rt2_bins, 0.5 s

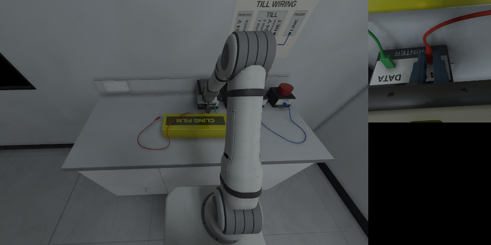R 655 0 847, 42 0 -91, 0 100 0, 10. Base. Head -1 50. Camera -1 148 1467, 64 -2 -77, -3 -100 0

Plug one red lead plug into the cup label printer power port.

0 138 128 128 128 128 128 255 128 128 128 128 128
